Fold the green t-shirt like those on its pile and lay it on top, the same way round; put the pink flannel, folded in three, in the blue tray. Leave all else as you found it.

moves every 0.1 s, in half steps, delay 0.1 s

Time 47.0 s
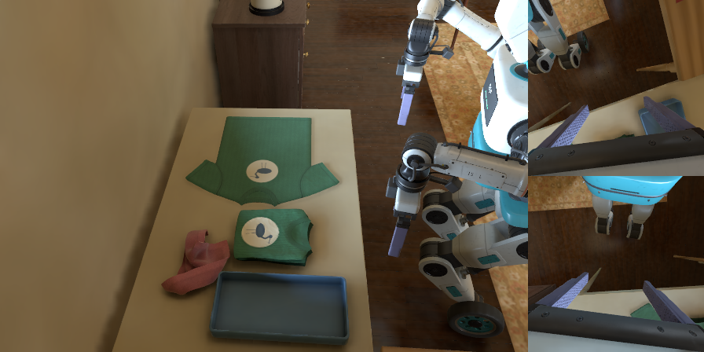C546 R601711523500600500471500404128e634655590 L572717409500600500471500404128e640651379

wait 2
R502502494497500498500
R507504485492500497500
R510506477488500496500e502502504
R516506470483502492500e504500508
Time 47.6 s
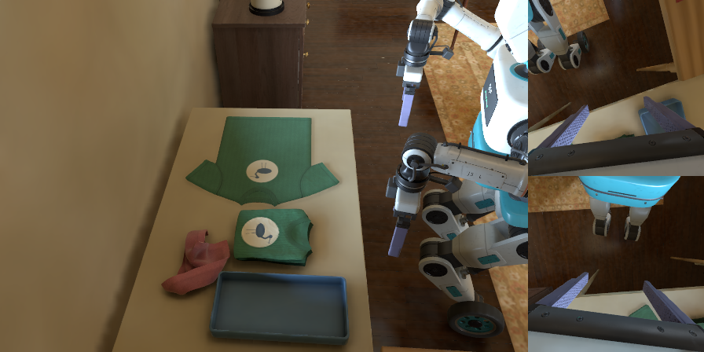C546 R603712521502600495471496404128e634656591 L571717410500600500471500404128e640651379

R521506461479502488500e503502510
R524504450473504486500e501508511
R526500442467506484500e503510512
R527494434464508481500e505510517
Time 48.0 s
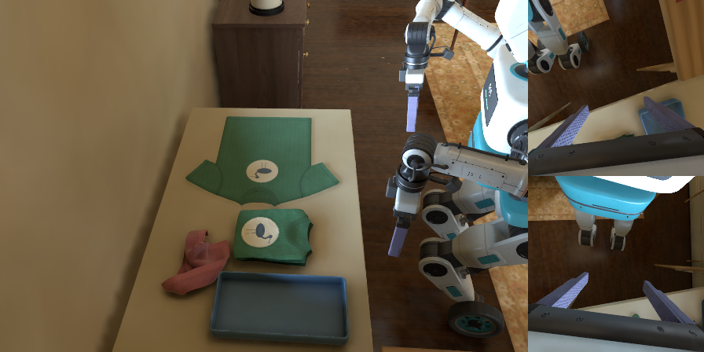C546 R607713512511597478467483407128e634656592 L571717410500600500471500404128e640651379

R526484429461512479500e503510515
R524474425457516476500e503512518
R518464422453520475500e505514519
R507454424450526473500e505516522
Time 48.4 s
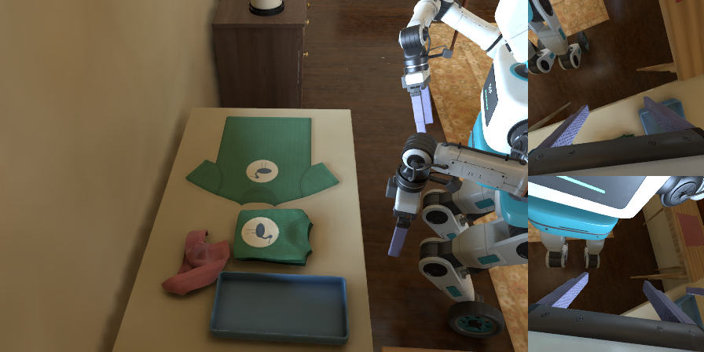C546 R613708496522583449454462420128e635658595 L571716409500600500471500404128e640651379

R493442428450530470500e505518522
R475432434448536469500e507518523
R457428445448544466500e509520525
R433428462450550463500e509520525
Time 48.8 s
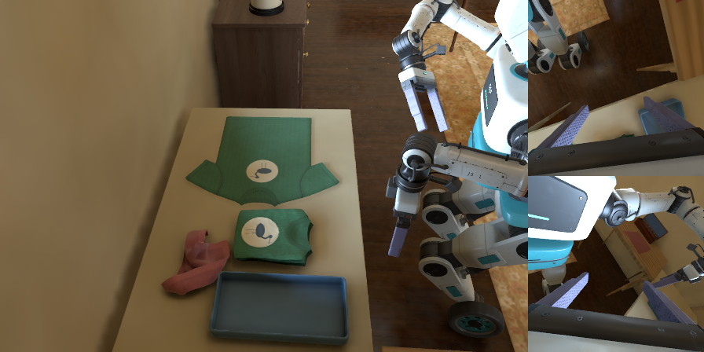C546 R610695480520552417427451452128e636662600 L571717409500600500471500404128e640651379

R411434480453554460500e509522525
R388446503457560458500e509524525
R372466526462566455500e511522524
R361494553467572451500e514520527
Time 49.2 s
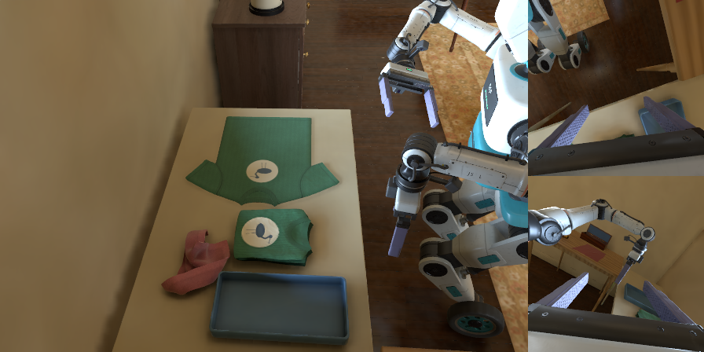C546 R588682478490518402405470504128e638666605 L571717409500600500471500404128e640651379

R357526578473574448500e513524526
R363560601478576444500
R377592622483576441500e516522525
R395614639489578437500e512522520
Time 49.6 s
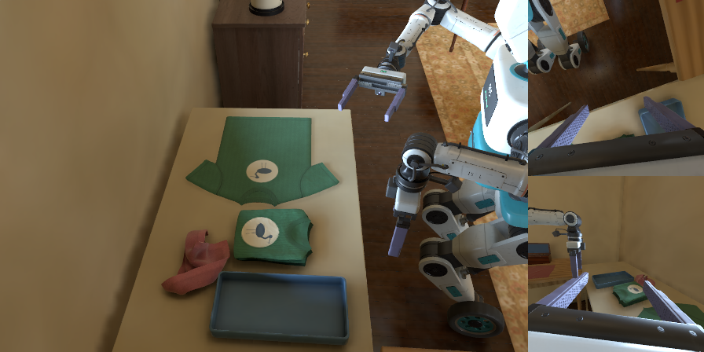C546 R555693500439517422425520563128e641672611 L571717409500600500471500404128e640651379

R412622650488578432500e509520515
R422606655476582427500e502518507
R426574651460588428500e492514497
R434542637448592430500e483514486
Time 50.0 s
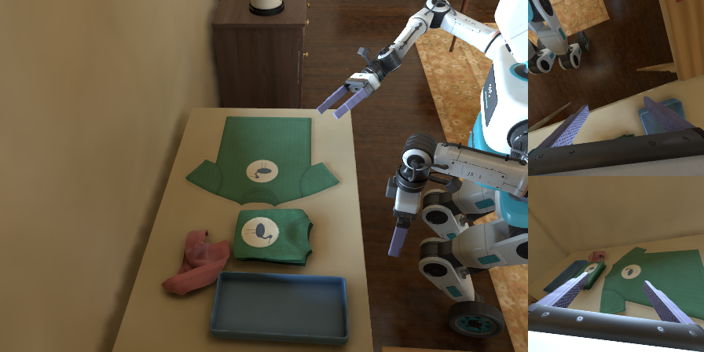C546 R539715529421543457484554583128e643675614 L571716410500600500471500404128e640652379

R453526616440592431500e478516480
R481526598437588432500e477510477
R506528579443580437500e479508478
R527526562456568442500e481506479
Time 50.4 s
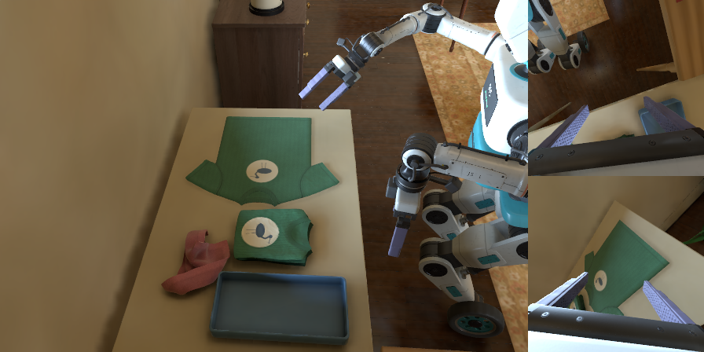C546 R532722556435574483569567527128e638679609 L571716410500600500471500404128e640651379

R544522548467556445500e484502482
R554516538475546447500e487498482
R556510532482538452500e487494482
R556502529488530457500e490494484
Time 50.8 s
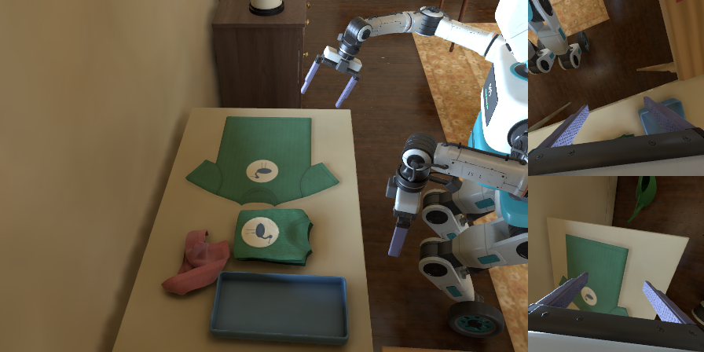C546 R542726565463592485592535485128e635679605 L571717410500600500471500404128e640651379

R556498529496522463500e488492486
R553496532502516468500e493494489
R548492536507510472500
R543492536511506476500
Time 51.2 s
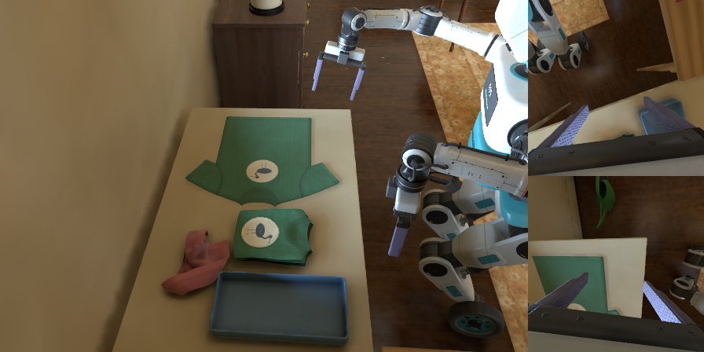C546 R553725571482598487595514473128e634678604 L572717410500600500471500404128e640651379

R538490536513504480500
R532490533512502484500
R524490527510502487500
R519492521507502491500
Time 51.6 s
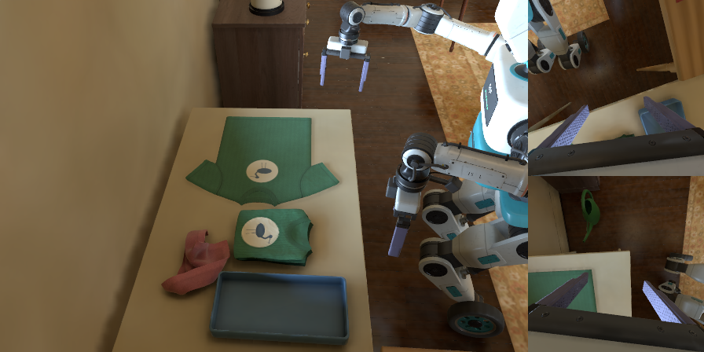C546 R561723578496600496596503471128e633675602 L571716410500600500471500404128e640651379

R514494514505500494500
R507496508
R500498503501500498500
R500500500
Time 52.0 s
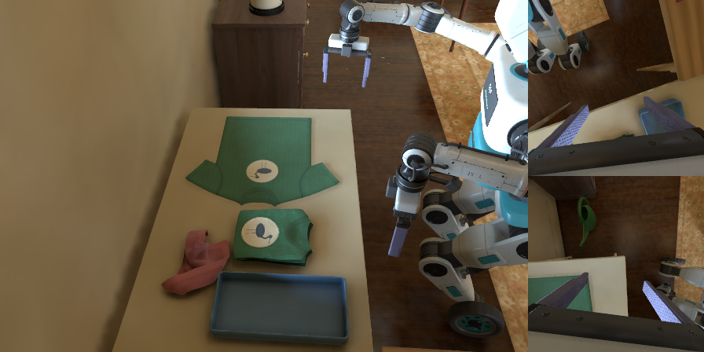C546 R563722581500600499596500471128e633673602 L571717410500600500471500404128e640651379

hold
hold
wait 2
L497502498504502501500
L497506495508502503500
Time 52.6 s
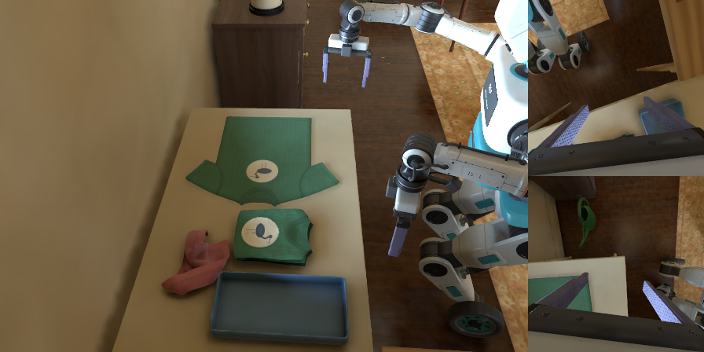C546 R563722581500600500596500471128e633673601 L571717410500600500471500404128e640651379

L495510493510502503500
L492512494512504504500
L488514493513508506500
L485518496516510505500
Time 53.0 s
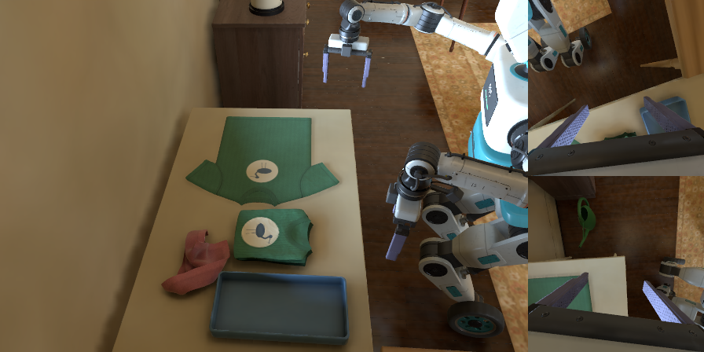C546 R563722581500600500596500471128e633673601 L570719408497600509468508406128e642659375

L483524502521510506500
L480528509521514509500e498562480
L473528517523518510500e490568484
L469530529523520510500e483570489
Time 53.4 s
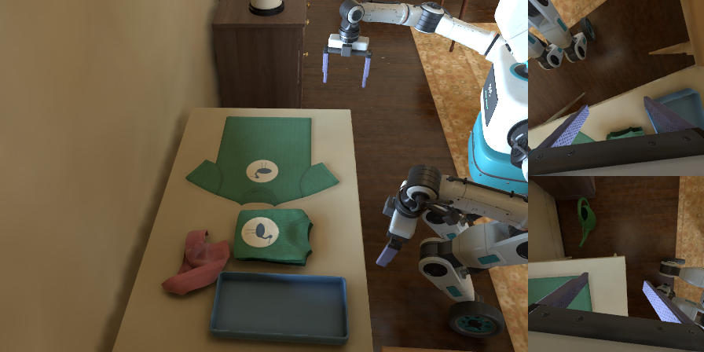C546 R563722581500600500596500471128e633673601 L566724409493597525458520412128e641672371

L465532541523524513500e477572494
L460530553522528515500e465570503
L455526566520532516500e457568509
Re498500499 L454522581519536518500e447562519
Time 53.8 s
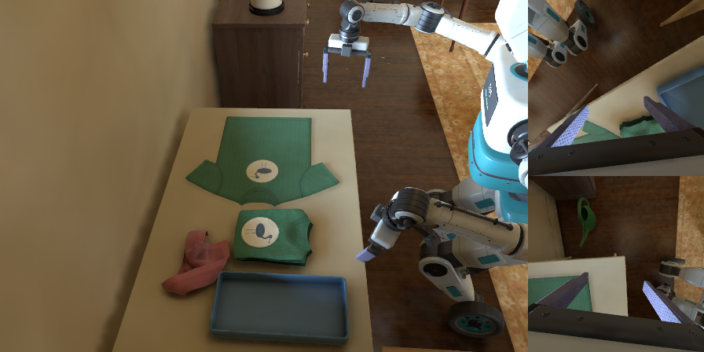C546 R563722581500600500596500471128e633673601 L558731419490590543439529426128e634688372

L452512592518538519500e439552528
L451502604514542521500e432540538
L454498612510544523500e427532547
L459492616506544525500e424518554
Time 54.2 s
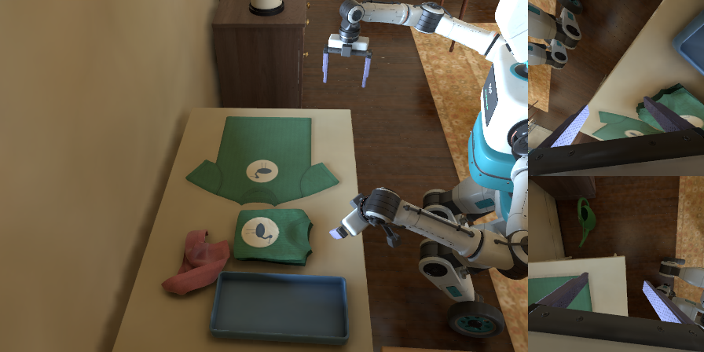C546 R563722581500600500596500471128e633674601 L547733440494582556416526453128e618697380

L465492615500546523500e422502563
L472492613492546519500e417490575
L477496602485542516500e422482581
L483498586478538511500e433474585
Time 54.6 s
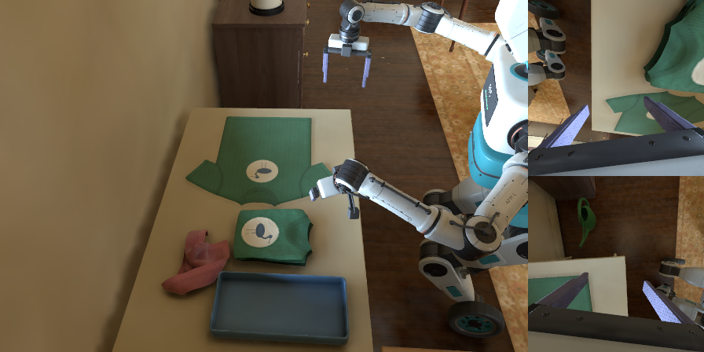C546 R563722581500600500596500471128e633673601 L540732466501583555402511486128e600696396

L488498570474534510500e441464584
L491496557471530510500e453460578
Re500502500 L492490542470526509500e462458577
L492486532468522508500e473458573
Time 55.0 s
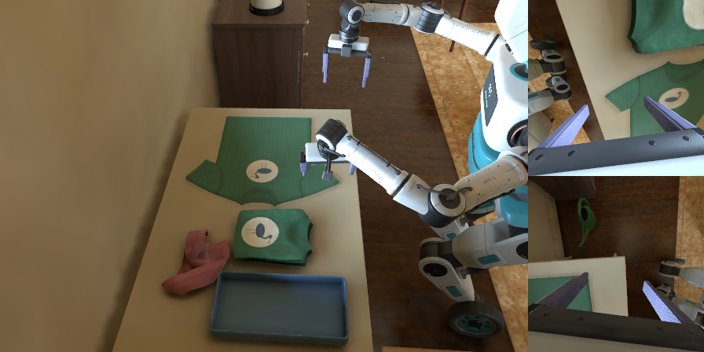C546 R563722581500600500596500471128e633673601 L537731479507592539400504508128e591690410

L493482525470520509500e478460569
L492478519473516509500e485460560
L493478515475512509500e490462554
L494478511478510508500e495468545
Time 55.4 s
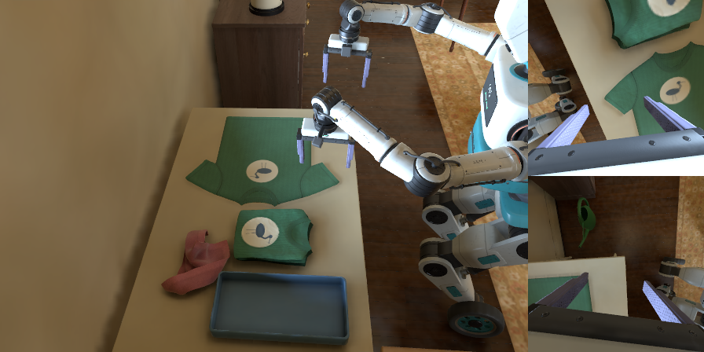C546 R563722581500600500596500471128e633673601 L535726485505599514403501523128e586679429

L494480508482508506500e499474537
L493482505488506506500
L498488503492504504500
L499494502496502502500
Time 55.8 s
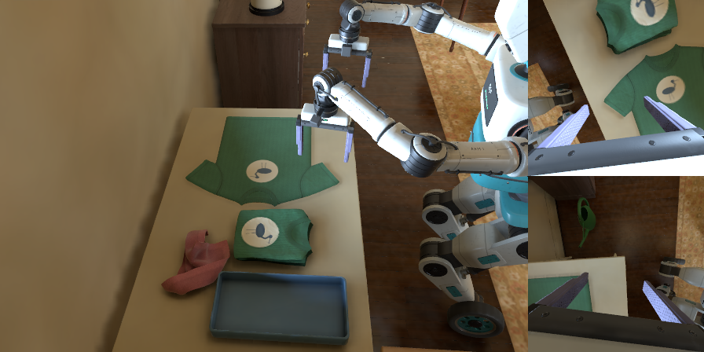C546 R563722581500600500596500471128e633674601 L535723487501600502404500529128e585675434

hold
hold
B503500498
B512500490
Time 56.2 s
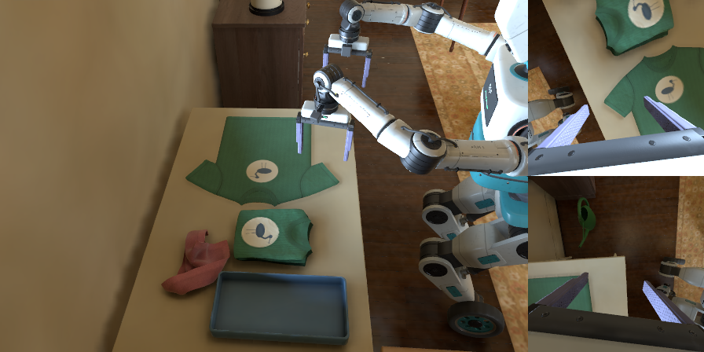C546 R563722581500600500596500471128e633674601 L534722487500600500404500530128e585674435

B527499478
R498504503 B542499467
B552498460
R500502503 L498502503 B555498458
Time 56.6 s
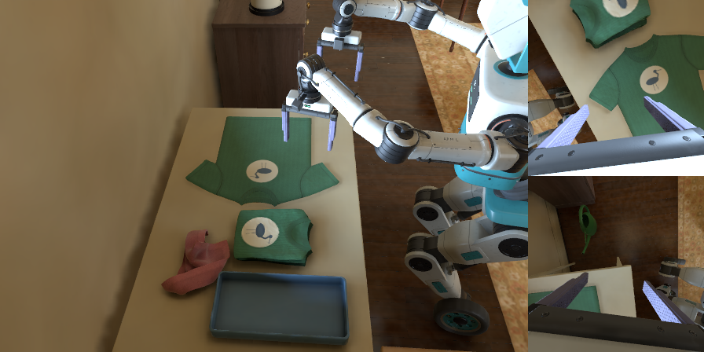C546 R556722598500600500592500462128e627674612 L518722507500600500408500538128e564674451

R502500501 L500500503 B551498460
B542499467
B529499477
L501498496 B514500489
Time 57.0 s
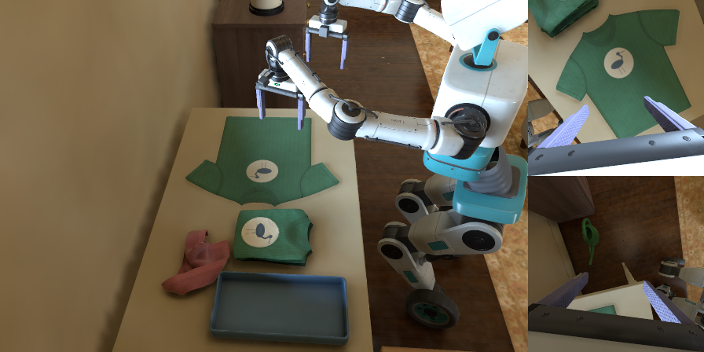C546 R548722618500600499588499453128e621674625 L502722532500600500412501548128e542674471

R501498496 B506500504
B510500521
B521501537
R494504501 L496504499 B532501550
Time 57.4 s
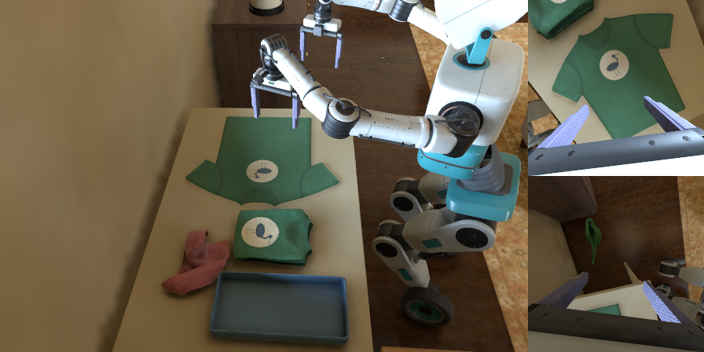C546 R539722614500600499591500458128e610674625 L497722525500600500410500543128e540674467

L498502496 B539502560
R498500499 L500500497 B542502566
B543503567
B541503565
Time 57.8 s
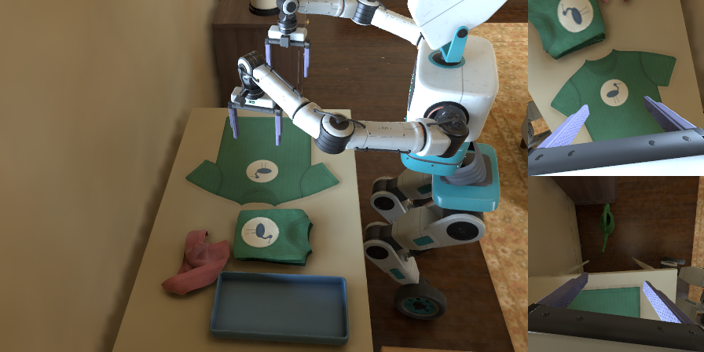C546 R504722596500600500597500476128e572674620 L481722500500600500403500524128e534674452

B536502558
B529501547
B520501532
B510500516
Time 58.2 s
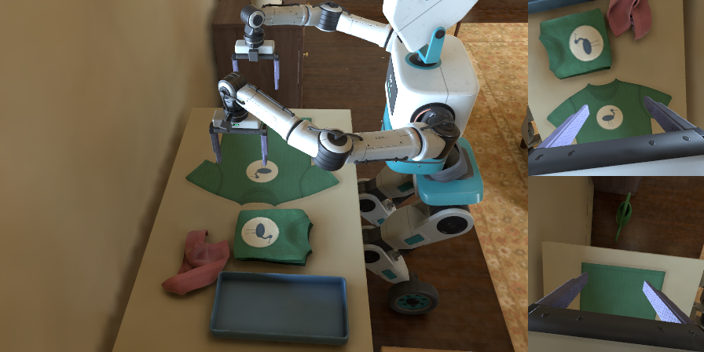C546 R481722577501600500600499491128e545674612 L472722480500600500400500510128e532674439

R502498504 L502498504
hold
hold
hold
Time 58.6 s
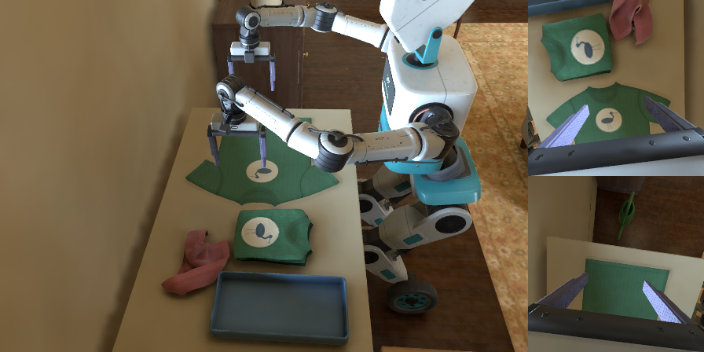C546 R481722577500600500600500491128e545674612 L472722480500600500400500509128e532674440

hold
hold
R492512501500500500460 L493512499500500500460
R483526502500500500460 L484526500500500500460
R475542503500500500460 L476544501500500500460
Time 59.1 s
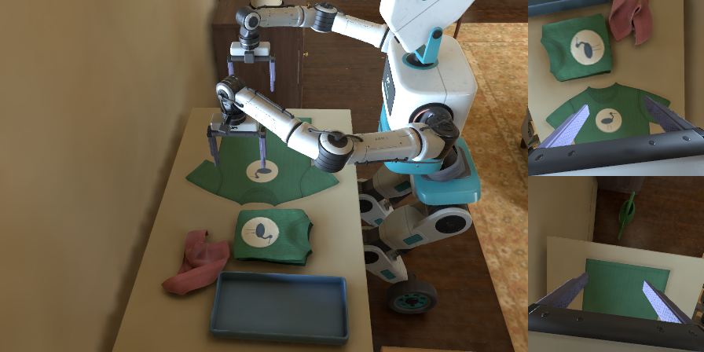C546 R480723577500600500600500491128e544674611 L471723479500600500400500509128e532674440

R469552504 L472552500
R470560502500498500460 L474558500500498500460
R476560501502498501460 L477560500500498500460
R482560501502500501460 L482560501
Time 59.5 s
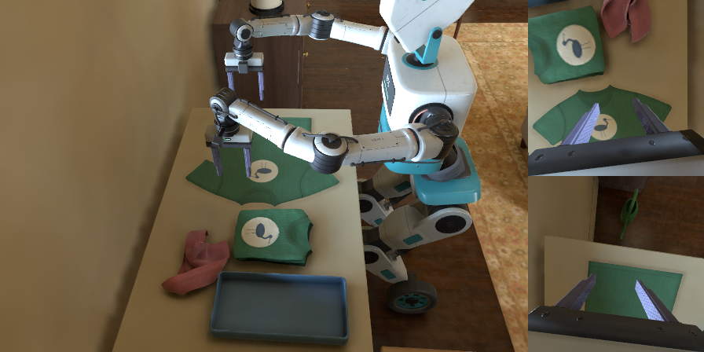C546 R473736578501600500600499492088e541681606 L465735480501600500400501508056e530681445

R486560502 L489560501
R492562501 L493562499
R496560502 L496560499
R497550500 L497550500e500518497
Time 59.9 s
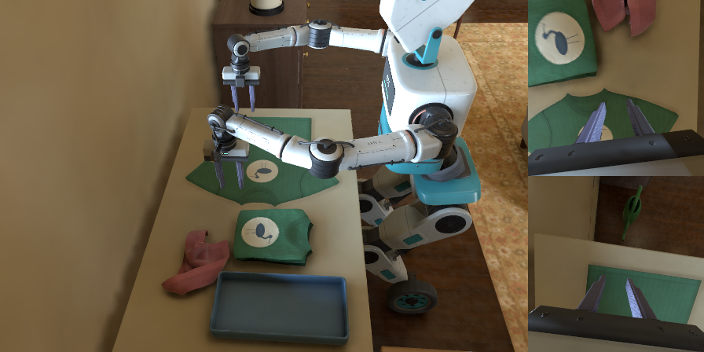C546 R471749578501600500600499492048e540688604 L463749480501600500400501508048e529688445

R500536500 L499536502
R500518500 L498518499
hold
hold
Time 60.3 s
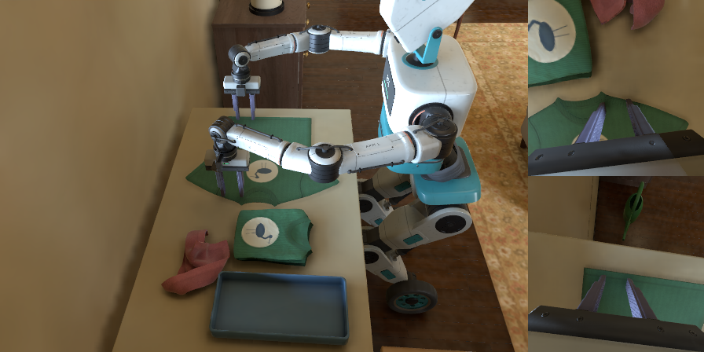C546 R471755578500600500600500492048e541690605 L463756480501600500400501508048e529690445

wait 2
R500502500 L500502500
R500504500 L500506500
R500504500 L500508500
R500504500 L500508500
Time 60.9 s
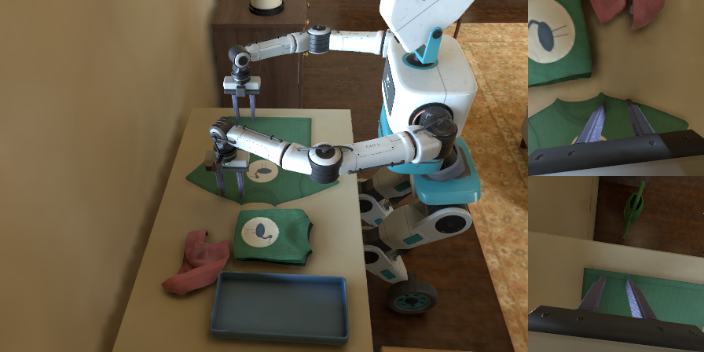C546 R470756578500600500600500492048e541691605 L463756480500600500400500508048e529690445

L502506501
R500504500 L502506501
L500506500
R500504500
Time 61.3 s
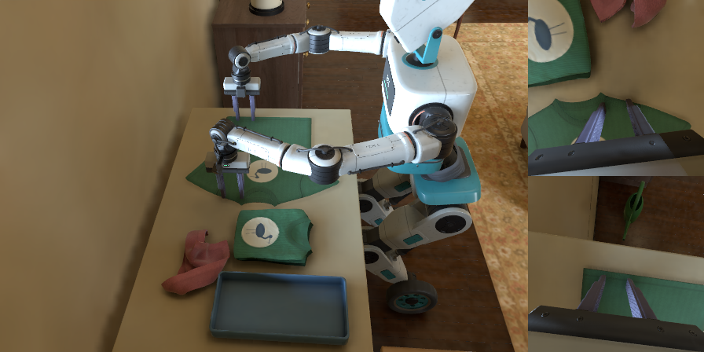C546 R470757578500600500600500492048e541691605 L463758480500600500400500508048e529691445

R500504500 L500502500
R500504500 L500502500
R500504500 L500504500
hold
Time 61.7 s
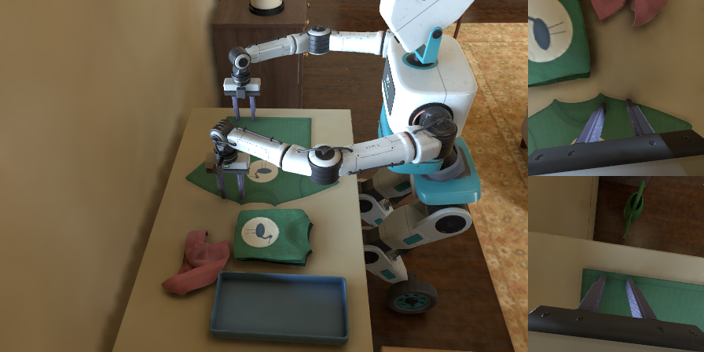C546 R470758578500600500600500492048e541691605 L463758480500600500400500508048e529691445

R500502500500498500500
hold
hold
R500502500
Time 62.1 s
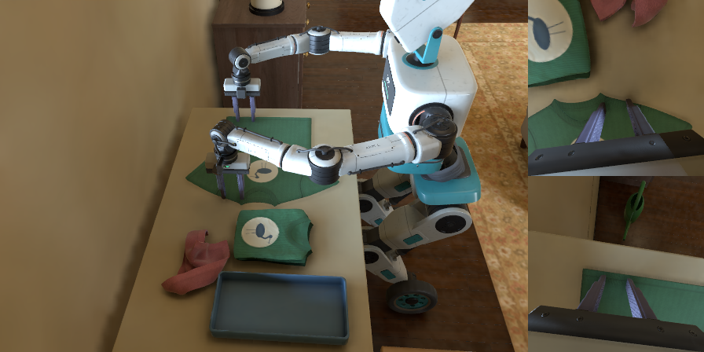C546 R470758578500600500600500492048e541692605 L463758480500600500400500508048e529691445

R500504500 L500504500
R500506500
hold
L500506500
R500506500
hold
hold
R500508500
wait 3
R500506500500500500497 L500506500500500500497
hold
hold
R500508500 L498504499500500500497
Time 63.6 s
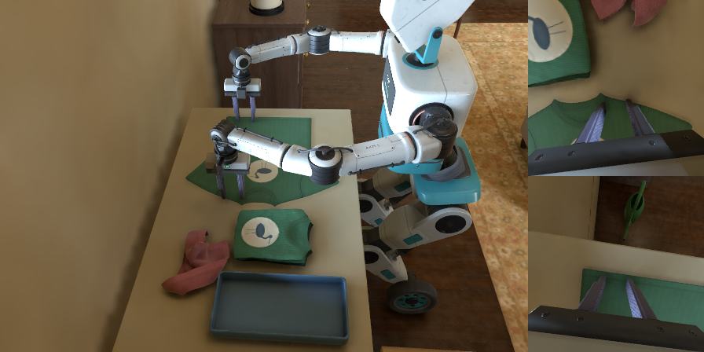C546 R470758578500600500600500492048e541692605 L463758480500600500400500508045e529691445

R500508500500500500497
L498506499499500502497
R500508500498500499497
L500506500500500500497
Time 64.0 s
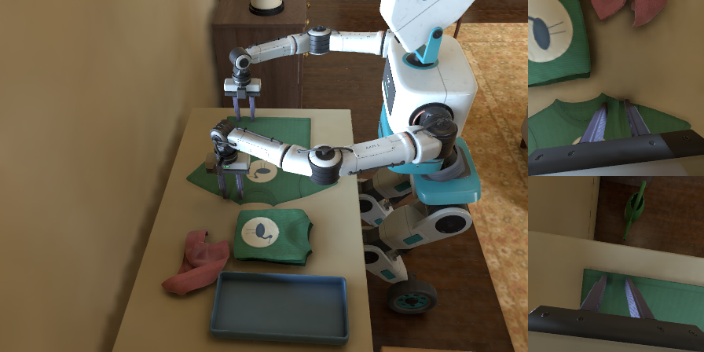C546 R470758578499600500600501492043e541692605 L463758480500600500400500508039e529691445

R500506500500500500497
R500508500 L497508500500500500497
R500508500501500498497
L498510499500500500497
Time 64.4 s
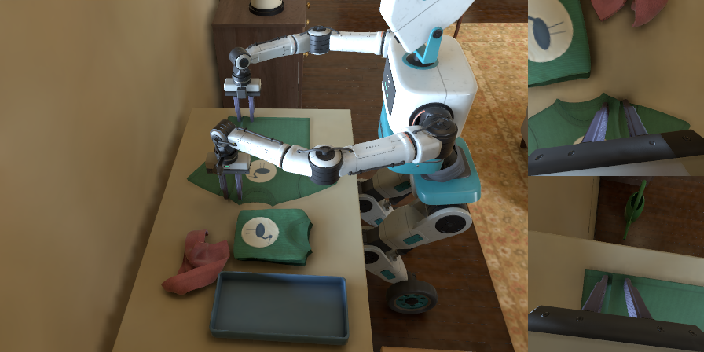C546 R471758578499600500600501492038e541692605 L463758480500600500400500508034e529691445

R500508500500500500497
L500508500500500500497
R500508500500500500497
L498508499500500500497
